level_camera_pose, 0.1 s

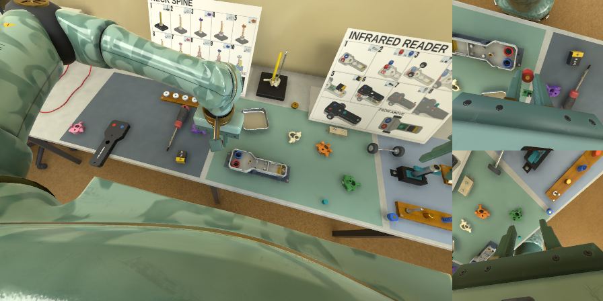R 475 359 141, 0 100 0, 66 0 -76, 44. L -17 438 248, 0 100 0, -96 0 27, 21. Base. Camera 1362, 0 90 45, 100 0 0
R619590285500600500566500424044 L496610312500600500404500527021 B500500500

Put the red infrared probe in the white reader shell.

R619590285500600500566500424045 L507614307500600500403500526000
